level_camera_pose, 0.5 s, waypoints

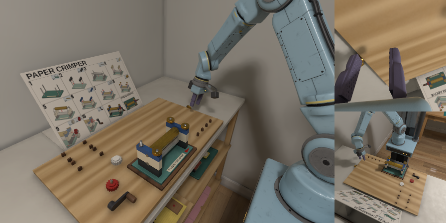R 124 386 705, -23 97 -9, -64 -22 -74, 42. Camera 1277, 1 52 85, 100 -2 0
R531597426477597491436478426042

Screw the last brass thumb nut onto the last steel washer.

R538604440470595489525497403042
